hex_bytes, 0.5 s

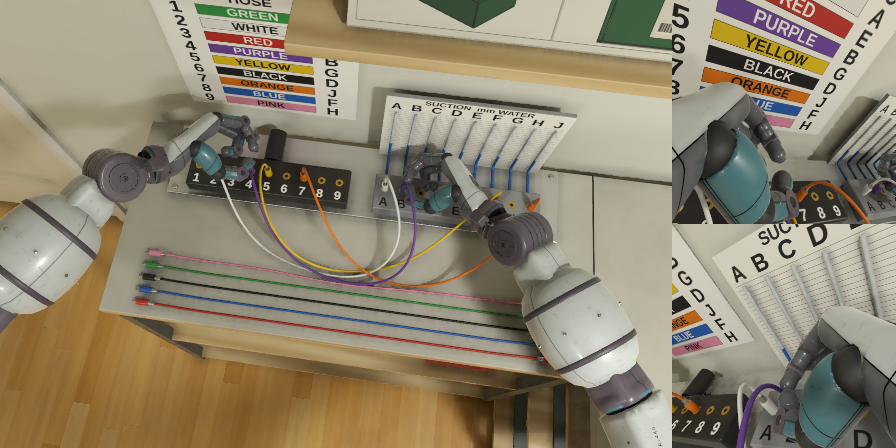R 125 1022 459, -84 53 13, 14 -1 99, 0, tips 23 48 133, 28 66 135, 9 54 88. L -157 954 484, 82 56 -13, -15 -1 -99, 3, tips 24 -41 133, 27 -75 136, 9 -54 93. Base. Camera 1094, -1 94 35, 100 1 0

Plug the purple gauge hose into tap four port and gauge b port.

83D7FD7DF800800800FFF800800800800800800800800800800800800800800800FA4800800800800800800800800800800800800
